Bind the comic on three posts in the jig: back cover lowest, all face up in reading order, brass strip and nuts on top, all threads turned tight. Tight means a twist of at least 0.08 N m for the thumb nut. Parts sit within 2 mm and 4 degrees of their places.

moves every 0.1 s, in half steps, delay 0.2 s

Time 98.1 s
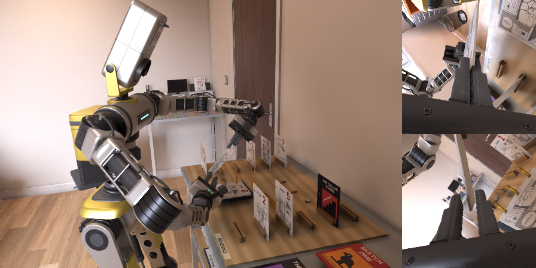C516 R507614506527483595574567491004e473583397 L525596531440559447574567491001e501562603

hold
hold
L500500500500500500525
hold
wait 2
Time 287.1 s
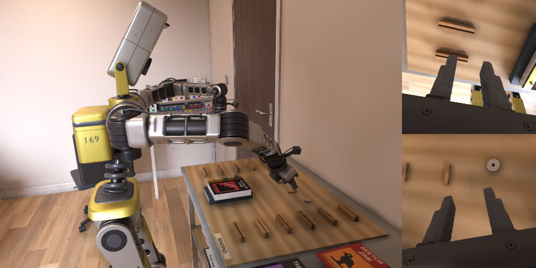C516 R584630511547581535545512412038e520551441 L521600587500600500518500402031e459545625

R551530494486528505500
R534542496491520504500
R515544497496510501500
R505530497
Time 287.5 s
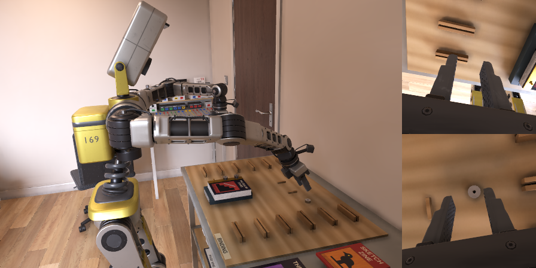C516 R597633510549586514524502403038e520558459 L521600587500600500518500402031e459545625

hold
R502502499
hold
hold
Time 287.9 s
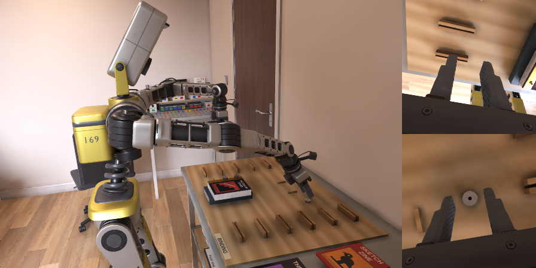C516 R599640509549587510520500402038e518565465 L521600587500600500518500402031e459545625

R500512500
R502528503
R503536505
R502532503
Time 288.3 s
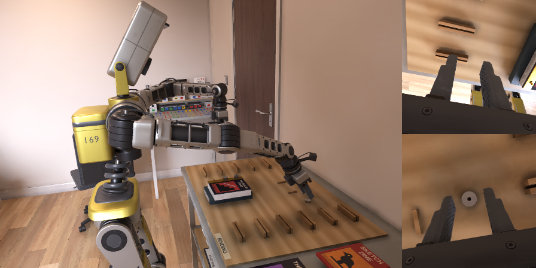C516 R599642509549587510519500402038e518566465 L521600587500600500518500402031e459545625

R500520500
R500508500
hold
R500500500
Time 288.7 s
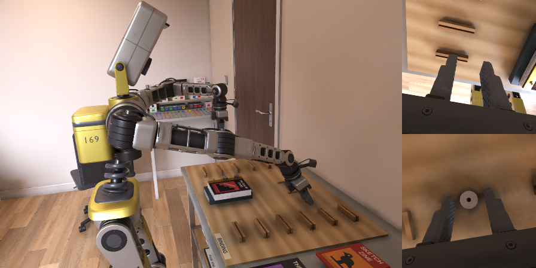C516 R600647510549587510520500402038e514573472 L521600587500600500518500402031e459545625

R500500500500500500462
hold
hold
hold
